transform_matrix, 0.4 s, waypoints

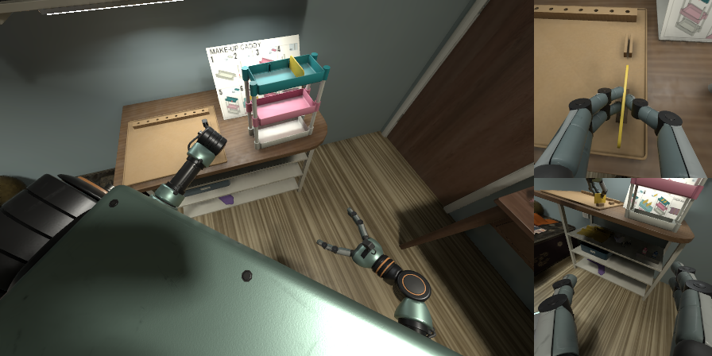R 387 -99 36, 46 82 -35, 89 -40 23, 126, tips 0 -75 146, 12 74 147, -12 74 147. L 507 474 59, 45 52 -73, 71 -70 -6, 0, tips 0 9 144, 12 -6 146, -12 -7 146. Base. Camera 113 30 677, 47 22 -86, 43 -90 0
right matrix: -0.050 0.889 0.456 0.387 0.414 -0.397 0.819 -0.099 0.909 0.230 -0.348 0.036; gripper: 0.126; thumb: 0.000 -0.075 0.146; index: 0.012 0.074 0.147; middle: -0.012 0.074 0.147
left matrix: 0.538 0.714 0.448 0.507 0.495 -0.698 0.518 0.474 0.682 -0.057 -0.729 0.059; gripper: 0.000; thumb: 0.000 0.009 0.144; index: 0.012 -0.006 0.146; middle: -0.012 -0.007 0.146
base: 0.000 0.000 0.000

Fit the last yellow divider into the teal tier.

left matrix: 0.525 0.714 0.462 0.558 0.482 -0.698 0.530 0.448 0.701 -0.055 -0.711 0.203; thumb: 0.000 -0.010 0.134; index: 0.012 0.010 0.139; middle: -0.012 0.007 0.139
